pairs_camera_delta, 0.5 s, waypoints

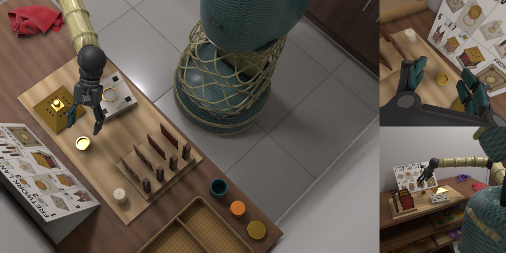R -348 -4 1435, -21 87 44, -97 -25 4, 78. Camera 1506, 6 -38 -92

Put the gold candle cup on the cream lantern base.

position x=-29 y=+45 z=+84 rotation rx=-0.2 ry=-0.1 rz=+0.1
